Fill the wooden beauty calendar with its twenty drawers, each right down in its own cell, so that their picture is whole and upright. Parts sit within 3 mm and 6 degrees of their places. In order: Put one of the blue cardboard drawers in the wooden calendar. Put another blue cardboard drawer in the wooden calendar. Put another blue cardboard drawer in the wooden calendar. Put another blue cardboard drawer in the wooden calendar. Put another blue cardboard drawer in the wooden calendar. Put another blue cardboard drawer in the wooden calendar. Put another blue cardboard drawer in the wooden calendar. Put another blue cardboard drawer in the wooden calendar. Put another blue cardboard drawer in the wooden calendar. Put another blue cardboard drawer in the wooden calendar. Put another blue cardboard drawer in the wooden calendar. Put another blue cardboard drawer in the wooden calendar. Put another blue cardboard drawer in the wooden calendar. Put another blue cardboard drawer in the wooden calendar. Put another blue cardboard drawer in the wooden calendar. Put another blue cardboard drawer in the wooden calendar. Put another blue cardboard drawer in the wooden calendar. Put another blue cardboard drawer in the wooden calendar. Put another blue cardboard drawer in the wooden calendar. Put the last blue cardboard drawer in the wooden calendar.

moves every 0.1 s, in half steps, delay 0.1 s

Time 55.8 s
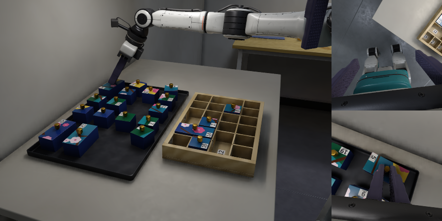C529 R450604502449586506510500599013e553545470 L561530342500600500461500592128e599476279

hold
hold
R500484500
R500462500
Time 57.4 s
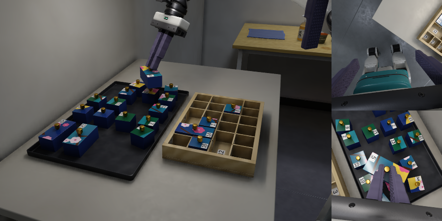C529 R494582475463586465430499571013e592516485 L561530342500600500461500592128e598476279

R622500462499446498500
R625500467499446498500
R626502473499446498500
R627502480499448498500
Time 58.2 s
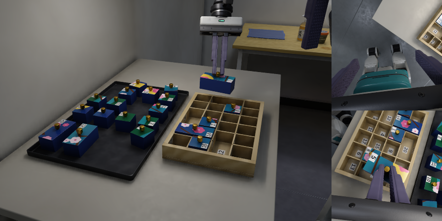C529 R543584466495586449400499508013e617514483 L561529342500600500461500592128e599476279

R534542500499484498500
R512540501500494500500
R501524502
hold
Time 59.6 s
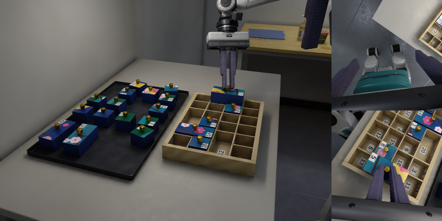C529 R550595466500586448400500499013e619516483 L561529342500600500461500592128e599476279

R500510500
R500510500
R500510500
R500510500
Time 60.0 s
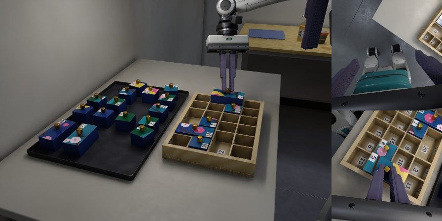C529 R550598466500586448400500499013e619516484 L561529342500600500461500592128e599476279

R500512500
R500512500
R500510500
R499510498
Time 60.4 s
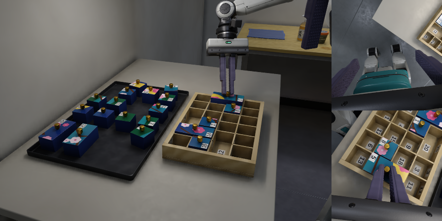C529 R550600466500586448400500499013e618517484 L561529342500600500461500592128e599476279

R499510498
R500510500
R500510500
R500506500
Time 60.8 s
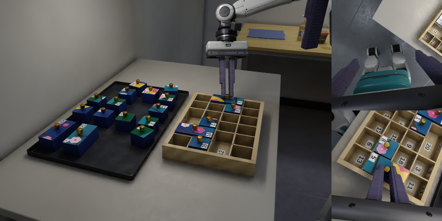C529 R550603466500586448400500499013e617518484 L561529342500600500461500592128e599476279

R500504500
hold
hold
R500500500
hold
hold
hold
R500500500500500500519
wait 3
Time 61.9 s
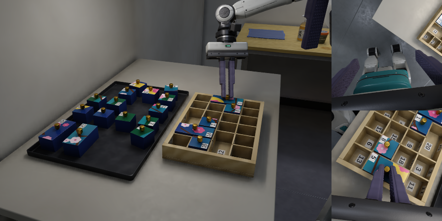C529 R550603466500586448400500499013e617518484 L561529342500600500461500592128e599476279

hold
hold
R500496500
R500482500
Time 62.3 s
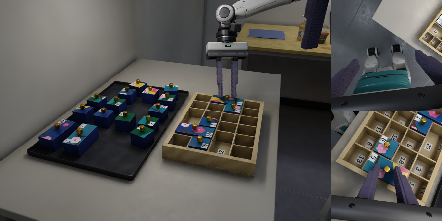C529 R550603466500586448400500499032e618518484 L561529342500600500461500592128e599476279

R496466500502502499500
R484450500502504499500
R461446496502508499512
R430460496506516499500
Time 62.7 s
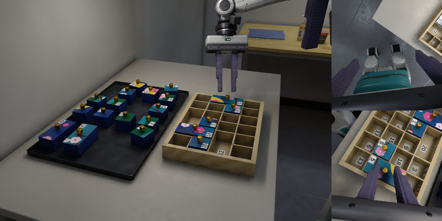C529 R547594466499586449400500501032e617515484 L561529342500600500461500592128e599476279

R405480496508522498500
R394494497509524500500
R395500499509526500500
R396502501509528500500
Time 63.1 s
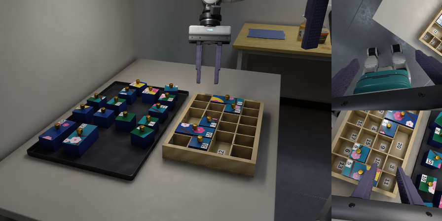C529 R527590465493589455401501517044e603516486 L561530342500600500461500592128e599476279

R396502501511528499500
R394502502510528497500
R397502503510528497500
R397502503510528497500
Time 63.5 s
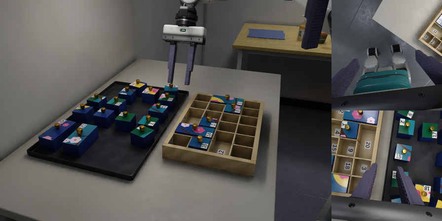C529 R504590465487592464407501537044e585521485 L561529342500600500461500592128e599476279

R398502504510528497500
R401502505510528497500
R401502505512530496500
R401502505512530496500
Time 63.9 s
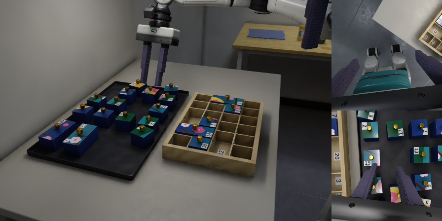C529 R482591466483595473417501556044e566533479 L561529342500600500461500592128e599476279

R406504502511530494500
R413512503511528494500
R428520502509524495500
R458526502505514497500
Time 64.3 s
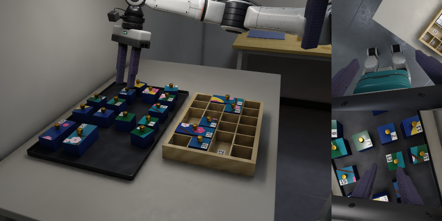C529 R463593466483597483431501573044e545540463 L561529342500600500461500592128e599476279

R481524503504506500500
R494514506
hold
hold
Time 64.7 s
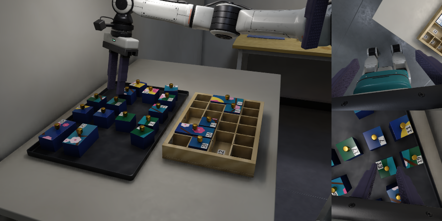C529 R459597466484598485435500576044e543541461 L561529342500600500461500592128e599476279

hold
R498516501500500500488
R497532499
R499536498499500503500
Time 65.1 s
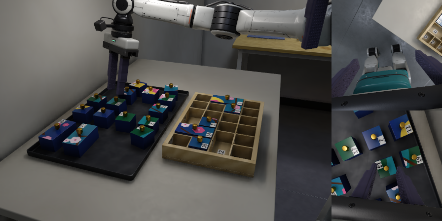C529 R459600467484598486435500576044e543542460 L561529342500600500461500592128e599476279

R500530500
R501516502
hold
hold
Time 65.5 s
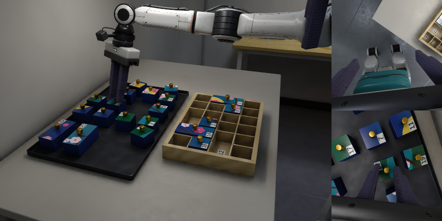C529 R459605467482597485435500576032e544544461 L561529342500600500461500592128e599476279

R500500500500500500468
hold
hold
R500500500
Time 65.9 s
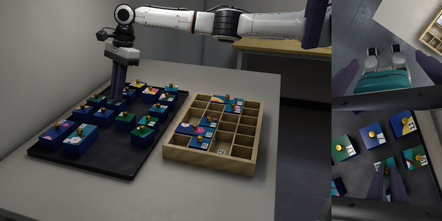C529 R459605467482597485435500576013e544544461 L561529342500600500461500592128e599476279

R500496500
R500484500
R500464500
R502438499
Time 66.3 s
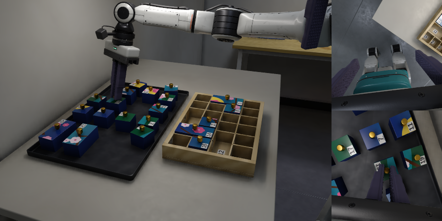C529 R459601467482597485435500576013e544543462 L561530342500600500461500592128e599476279

R510420497
R536424490500498500500e530476536
R564438484500494500500e559482559
R587462481499492498500e580482569
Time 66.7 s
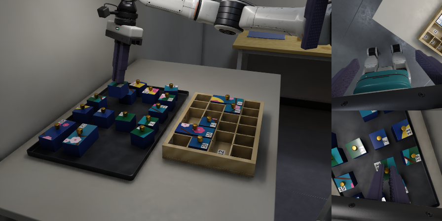C529 R466585465482597486434498575013e551538469 L561530342500600500461500592128e598476278

R600480474499490498500e593468568
R605494471499490498500e600454560
R607498470496490497500e601446548
R607500470496490497500e596444535
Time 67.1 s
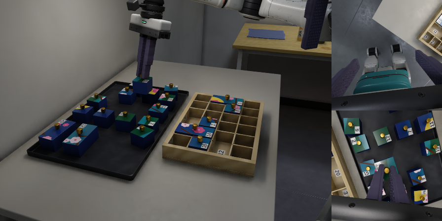C529 R487582459483597485429498570013e572529482 L561530342500600500461500592128e598476279

R608502469496490497500e595446524
R608502469498492496500e593454516
R608502472499492498500e592464510
R606502473499490498500e590468504
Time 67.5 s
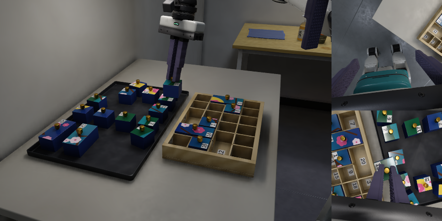C529 R510583453484598484424498565013e593519486 L561529342500600500461500592128e598476279

R605502471496490497500
R605500471497490499500
R606500473499490498500
R601500473499490498500
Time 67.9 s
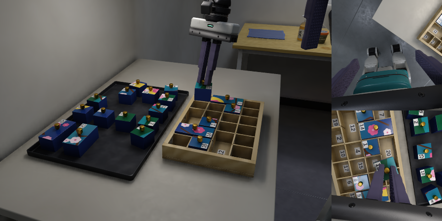C529 R533583447486597483420499560013e614513484 L561530342500600500461500592128e598476279

R592502476499492498500
R568506482499494498500
R542510489
R518508495
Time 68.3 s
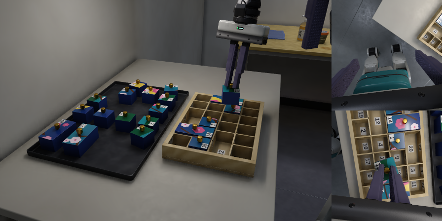C529 R548584443487597482417499556013e628513480 L561529342500600500461500592128e598476279

hold
hold
hold
B500500495
B500500481
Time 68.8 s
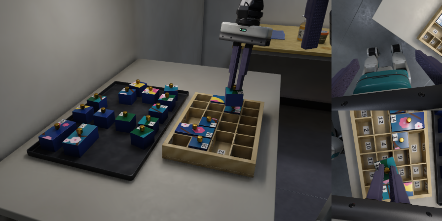C529 R549584443487597482417500556013e629512480 L561529343500600500461500592128e598476279

B500500463
R501500502 B500500450
B500500446
R503500501 L501500502 B500500451
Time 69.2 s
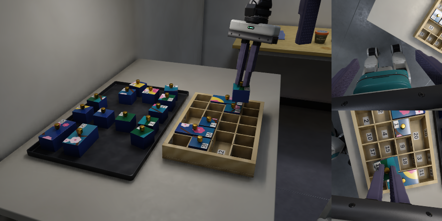C529 R559584453485597483425500566013e645512480 L560529351500600500473500596128e588476284

B500500463
R499498498 B500500482
L499500498
R497500499 L498500496
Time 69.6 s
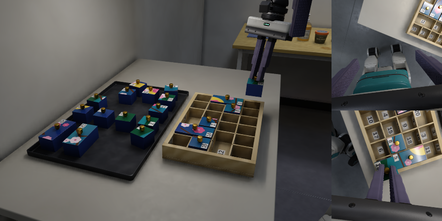C529 R568584459483597485431500572013e654512479 L560529359500600500481500598128e583476288

hold
R500500500
hold
hold
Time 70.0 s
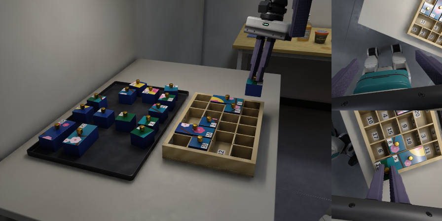C529 R568584459484597485431500572013e653512479 L559529358500600500481500598128e583476288

R500504500
R503510501
R503524501
R501534502
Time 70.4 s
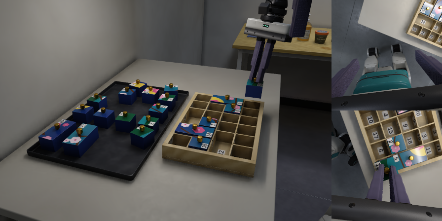C529 R568587459484597485431500572013e653513479 L559529358500600500481500598128e583476288

R500534500
R500524500
R500512500
hold
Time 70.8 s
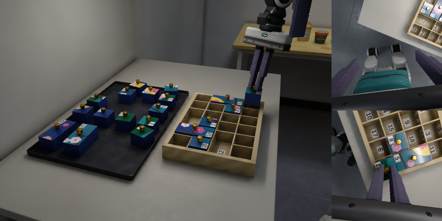C529 R568593459484597485431500572013e652513479 L559529358500600500481500598128e583476288

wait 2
R500502500
R500508500498498501500
R500510500
R500510500
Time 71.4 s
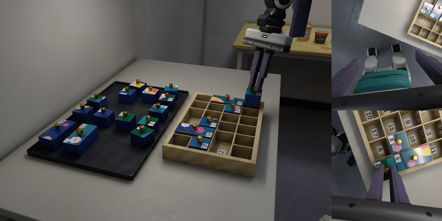C529 R568594459484597484430500571013e652513479 L559529358500600500481500598128e583476288

R500510500
R499512498
R500512500
R500510500
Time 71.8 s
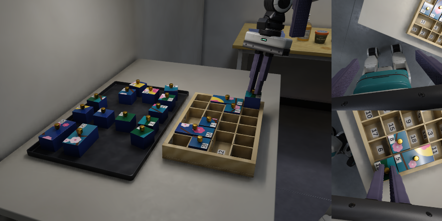C529 R568596459484597484430500571013e652513480 L559529358500600500481500598128e583476288

R500510500
R500512500
R500512500
R500510500
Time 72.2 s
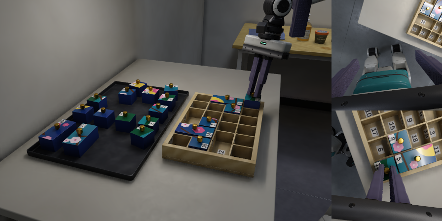C529 R568599459484597484430500571013e651513480 L559529358500600500481500598128e583476288

R500510500
R502510499
R500510500
R500512500
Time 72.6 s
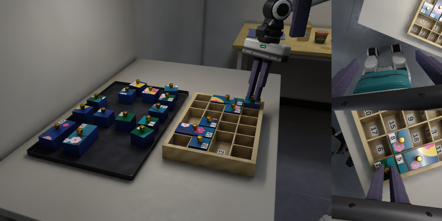C529 R568601459483597484430500571013e650513481 L559529358500600500481500598128e583476288

R500512500
R500510500
R500508500
hold
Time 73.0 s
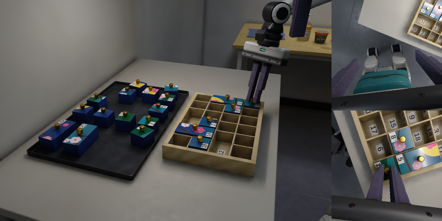C529 R568603459484597484430500571013e650513481 L559529358500600500481500598128e583476288

hold
hold
R500500500
hold
hold
hold
R500500500500500500519
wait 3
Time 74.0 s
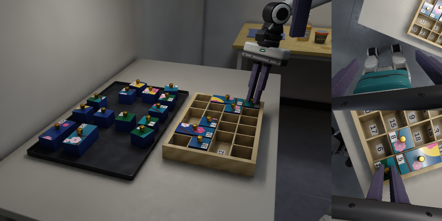C529 R568603459483597484430500571013e650513481 L559529358500600500481500598128e583476288

hold
hold
R500496500
R500482500
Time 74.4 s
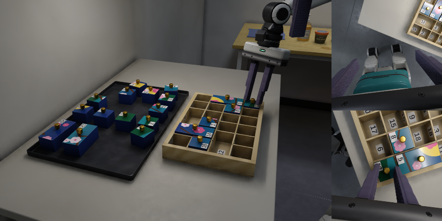C529 R568603459483597484430500571032e650513481 L559529358500600500481500598128e583476288

R494464501
R484448504501502497500
R463448511503506494512
R433464520507510492500
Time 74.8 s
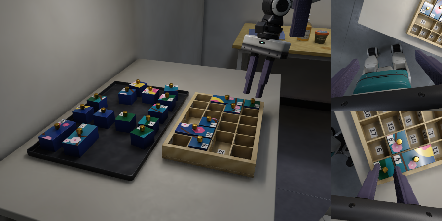C529 R566594460484598485431500572032e647512482 L559529358500600500481500598128e583476288

R410484523509512491500
R400496524508514489500
R398500525510514488500e372544536
R400502524510514490500
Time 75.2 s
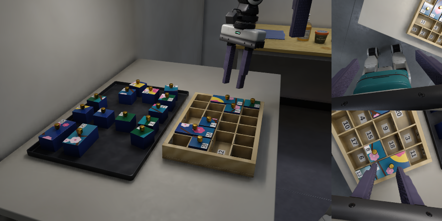C529 R546591465491599492438501579044e620517492 L559529358500600500481500598128e583476288

R399502522510514490500
R399502522510514488500
R399502522510516488500
R398502521510516488500
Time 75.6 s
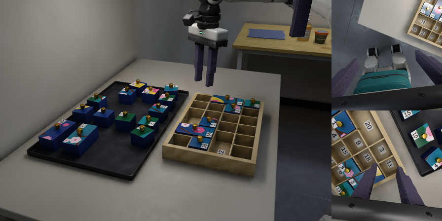C529 R524591469501600498447502585044e592533491 L559529358500600500481500598128e583476288

R402504516510514488500
R410510514510514488500
R427518512509510491500
R456526507507506496500
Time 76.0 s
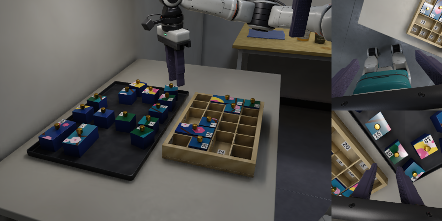C529 R504593472511599502457503590044e568544479 L559529358500600500481500598128e583476288

R481526508
R495514507
hold
R498500501
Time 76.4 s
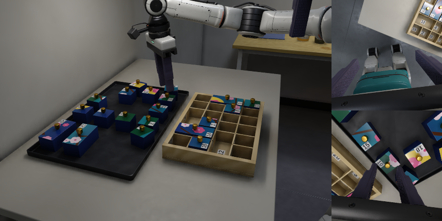C529 R501597473512599504459501591044e566545477 L559529358500600500481500598128e583476288

hold
R500506500500500500488
R501522502501500502500
R501534502
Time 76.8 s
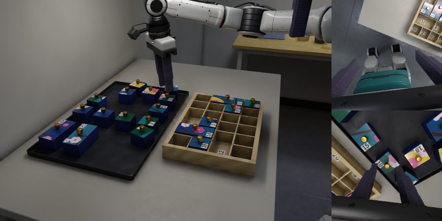C529 R500598473512599505459501591044e566546477 L559529358500600500481500598128e583476288

R498534501
R498526501e504498503
R500514500e501498502
Re501498502
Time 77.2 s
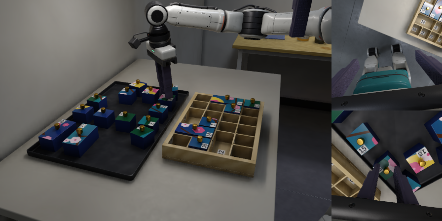C529 R500605474511599505459500591032e567546478 L559529358500600500481500598128e583476288

hold
R498498501500500500468
R500500500
hold
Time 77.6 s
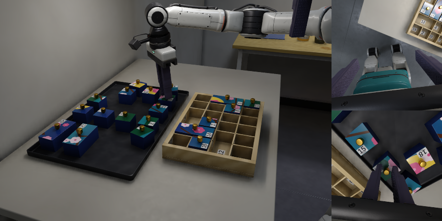C529 R500605473511599505459500591013e567546478 L559529358500600500481500598128e583476288

hold
R500494500
R500478500
R500456500
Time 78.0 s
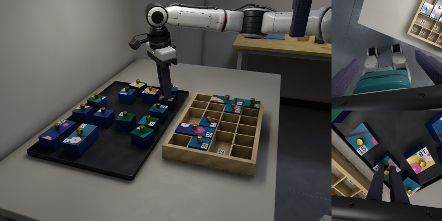C529 R500604473511599505459500591013e567546478 L559529358500600500481500598128e583476288

R504430498
R514416488
R534424466e515470515
R556446448502502499500e532466526
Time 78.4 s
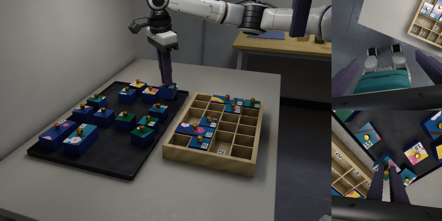C529 R502589471510599505459500591013e568541479 L559529358500600500481500598128e583476288

R572470435e540476528
R579488426
R581498423496502497500
R581500423496504497500
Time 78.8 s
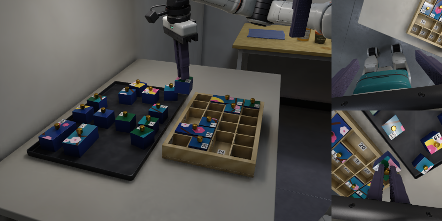C529 R518583457510599507459498591013e577537485 L559530358500600500481500598128e583476288

R581502423
R581502423
R581502423499502498500
R578502422499504498500
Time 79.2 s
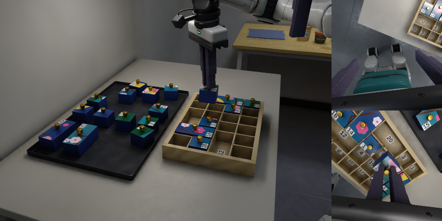C529 R535583441510599506461498592013e580536487 L559529358500600500481500598128e583476288

R578504422
R575510428496502497500
R560526443
R540540460
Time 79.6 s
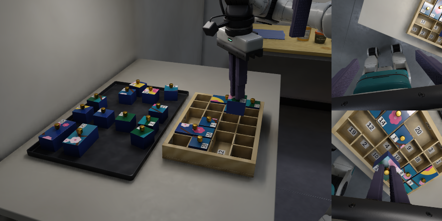C529 R551585425510599506463498593013e578538486 L559529358500600500481500598128e583476288

R518544479
R505536493
R500518500
hold
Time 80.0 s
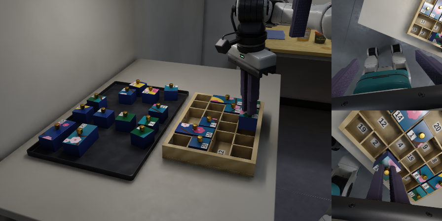C529 R555593422512599505463500593013e578539486 L559529358500600500481500598128e583476288

R500500500
hold
R499502498
R499506498500502500500
R499510498
